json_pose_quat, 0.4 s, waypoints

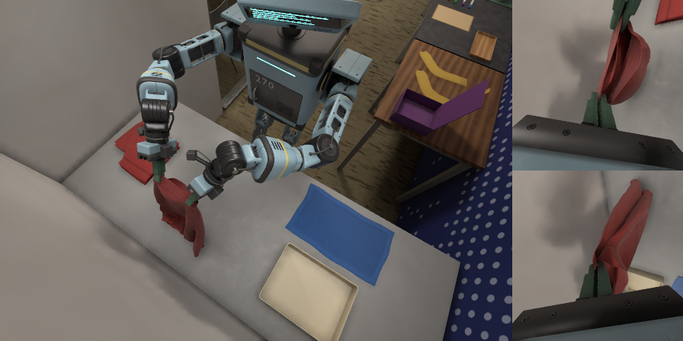R 688 -74 1216, 61 31 -73, -77 0 -64, 3. L 693 64 1226, 61 -32 -72, -76 2 -65, 4. Base. Camera 777 324 1907, -37 -21 -90, -55 83 4
{"right": {"position": [0.688, -0.074, 1.216], "rotation": [0.345, -0.693, 0.619, -0.133], "gripper": 0.003}, "left": {"position": [0.693, 0.064, 1.226], "rotation": [0.135, -0.608, 0.702, -0.346], "gripper": 0.004}, "base": [0.000, 0.000, 0.000]}

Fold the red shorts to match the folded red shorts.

{"right": {"position": [0.643, -0.080, 1.206], "rotation": [0.311, -0.698, 0.638, -0.092], "gripper": 0.004}, "left": {"position": [0.648, 0.058, 1.216], "rotation": [0.098, -0.627, 0.709, -0.309], "gripper": 0.000}}
